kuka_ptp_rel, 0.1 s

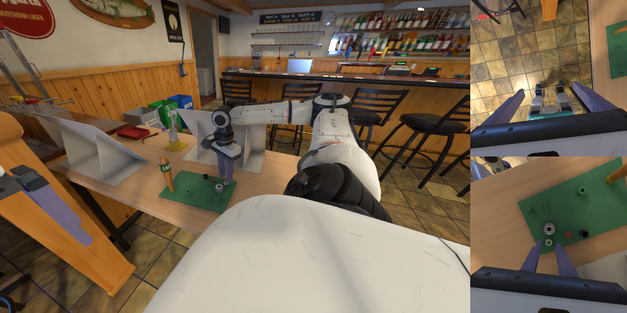R joints 41 97 -48 106 93 -82 -56, 341 -511 954, -1 0 -100, 92 -39 -1, 36. L joints 118 8 -88 90 118 -96 84, 372 -32 1156, 0 0 -100, 0 -100 0, 128. Torso joints 405. Base. Head -66 34. Camera 106 -81 1392, 34 -75 -57, -91 -41 0

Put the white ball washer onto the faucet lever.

R: PTP_REL {A1 -0.54, A2 -0.42, A3 -0.58, A4 -0.03, A5 -0.56, A6 1.01, A7 0.27}
L: PTP_REL {A1 -0.01, A2 -0.04, A3 -0.02, A4 -0.08, A5 -0.01, A6 -0.01, A7 -0.04}
